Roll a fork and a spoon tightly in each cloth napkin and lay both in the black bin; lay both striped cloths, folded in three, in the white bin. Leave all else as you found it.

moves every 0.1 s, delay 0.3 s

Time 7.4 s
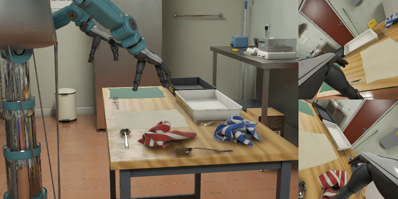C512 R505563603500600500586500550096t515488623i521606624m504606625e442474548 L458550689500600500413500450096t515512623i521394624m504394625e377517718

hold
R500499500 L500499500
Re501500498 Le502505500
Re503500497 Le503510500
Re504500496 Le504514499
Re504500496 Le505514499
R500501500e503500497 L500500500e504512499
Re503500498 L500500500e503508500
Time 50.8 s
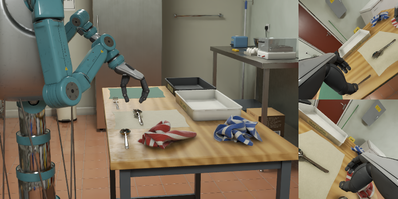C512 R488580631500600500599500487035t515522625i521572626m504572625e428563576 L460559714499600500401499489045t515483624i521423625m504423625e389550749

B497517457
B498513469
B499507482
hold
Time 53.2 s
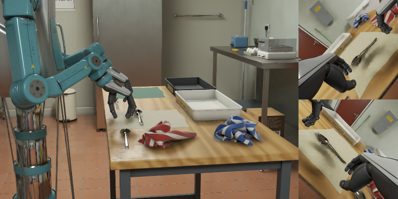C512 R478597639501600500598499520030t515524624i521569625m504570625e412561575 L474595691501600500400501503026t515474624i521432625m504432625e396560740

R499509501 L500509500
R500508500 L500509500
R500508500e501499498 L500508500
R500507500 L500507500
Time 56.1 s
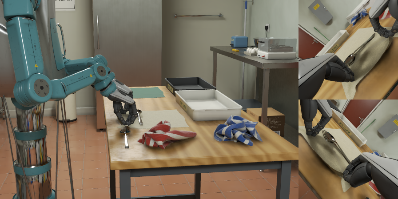C512 R481605642501600500597499526000t516545621i521554623m505556623e414561576 L477605688502600500400502502000t515459626i521450626m504451626e397561737

Ri499494498m500499500 L500497500t500520501i500480502m499475503
Rt501506498m500498500 L500496499t500529500i499473500m499473501
R501500500i500493498 L499496499t501521499i499478500m500482499
R501498500t502507497 L498497499t500515498i499486499m501490498
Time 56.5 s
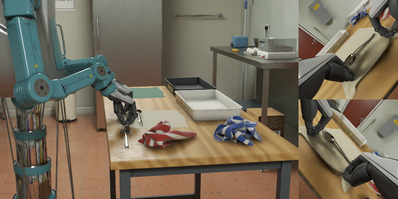C512 R481605642501600500597499526000t515546621i521554624m505554623e414561576 L478604688502600500400502502000t515458625i522448626m504447626e398561738

R501496501i500492497m500498499 L497499499t500507498m501493498
R501494501 L497501499i500497499m500495499
R502494501 L497500499m500498500
R502495500i499493497 L497500499
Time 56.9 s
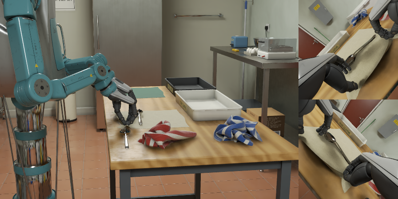C512 R481605642501600500597499526000t515546621i521553625m504553624e414561576 L477603688502600500400502502046t515484625i521422626m504423626e397561738

R501495501t500492503i500502501m500503502 L497500499
R501495501t500496503i500498501m500499502 L497500499
R502495501m500498502 L497500500
R502495501t501502501i500496500m500496500 L497501500
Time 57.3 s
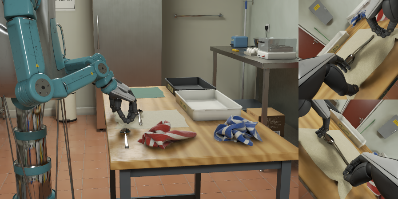C512 R482602642501600500597499526000t515545621i521553624m504553623e415561576 L476603688502600500400502502052t515487624i521420625m504420625e396561738

R501494501t501504499i499496499m500498499 L497501499
R501495501t502511496i499492497m500496498 L497500499
R501497500t501507498i499494498m500498499
Rt501503499i499497499m500499500
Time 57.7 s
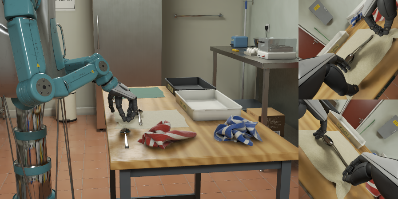C512 R482600643501600500597499526000t515541625i522552626m504551625e416561577 L474603687502600500400502502052t515487624i521420625m504420625e395561738

Rt501503499 L500500500
R500500500
R501500500i500497499 L501500500
R503500501 L503500500 B498500500
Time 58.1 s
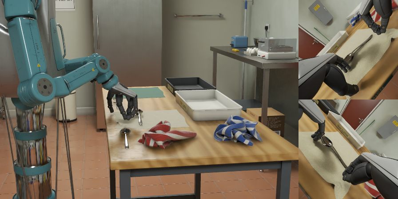C512 R483599643501600500597499526000t514542624i521551626m504551625e416561577 L474603687502600500400502502052t515487624i521420625m504420625e395561738

R505500501t501503499 L505500501 B495500500
R506500501 L506500501 B493500500
R507499501i500497499 L507500501 B492500500
R510500501 L510500501 B490499501
R512500502 L512500502 B489499501
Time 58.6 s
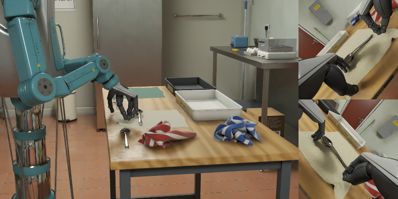C512 R483599643501600500597499526000t514542624i521551626m504551625e416561577 L474603687502600500400502502052t515487624i521420625m504420625e395561738

R513500502 L513500502 B488499500
R514500502 L514499502 B486500500
R515500502 L515500503 B485500501
R515499502 L515500502 B485500501
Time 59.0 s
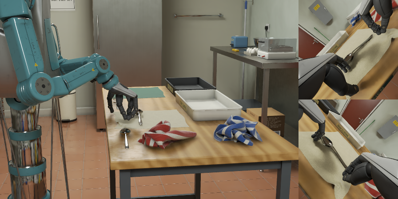C512 R483599643501600500597499526000t514542624i522551626m504550625e415560578 L474603687502600500400502502052t515487624i521420625m504420625e393561736

R515500502 L516500502 B485499500
R517500502 L517500502 B484499500
R517500502 L517500503 B484499501
R516499502 L516500503 B484500501
